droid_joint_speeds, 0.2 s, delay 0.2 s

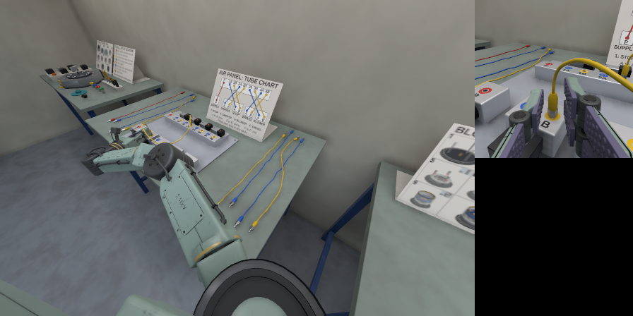R joints -46 95 -118 53 28 -86 -73, 707 647 913, 99 9 -12, 10 -99 4, 22. Torso joints 621. Base. Camera 234 25 1354, 69 21 -69, 30 -95 0

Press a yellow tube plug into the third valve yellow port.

[0.21, 0.33, 0.63, 0.14, 0.80, -0.20, -0.40, 0.78, 0.001, 0.000, 0.000, 0.00]
